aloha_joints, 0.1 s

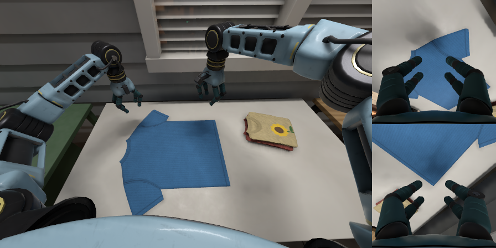R joints 116 4 -122 59 128 -81 -5, 555 -29 228, -1 0 -100, 64 76 0, 42, tips 19 -29 131, 19 29 131, -19 29 131, -19 -29 131. L joints 68 55 -55 91 -103 107 -9, 509 321 180, -1 0 -100, 77 -64 -1, 44, tips 19 30 131, 19 -31 131, -19 -31 131, -19 31 131. Torso joints 685. Base. Head 8 52. Camera 129 12 578, 61 8 -79, 14 -99 0
[1.186, 0.954, -0.960, 1.592, -1.792, 1.863, -0.154, 0.40, 0.019, 0.030, 0.131, 0.019, -0.031, 0.131, -0.019, -0.031, 0.131, -0.019, 0.031, 0.131, 2.032, 0.062, -2.127, 1.038, 2.240, -1.410, -0.084, 0.38, 0.019, -0.029, 0.131, 0.019, 0.029, 0.131, -0.019, 0.029, 0.131, -0.019, -0.029, 0.131, 0.685, 0.000, 0.000, 0.000, 0.139, 0.908]

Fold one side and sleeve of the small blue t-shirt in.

[1.193, 0.865, -0.995, 1.478, -1.849, 1.817, -0.020, 0.40, 0.019, 0.030, 0.131, 0.019, -0.031, 0.132, -0.019, -0.031, 0.132, -0.019, 0.031, 0.132, 1.965, 0.070, -2.166, 1.027, 2.216, -1.345, 0.028, 0.37, 0.019, -0.029, 0.131, 0.019, 0.029, 0.131, -0.019, 0.029, 0.131, -0.019, -0.029, 0.131, 0.685, 0.000, 0.000, 0.000, 0.140, 0.908]
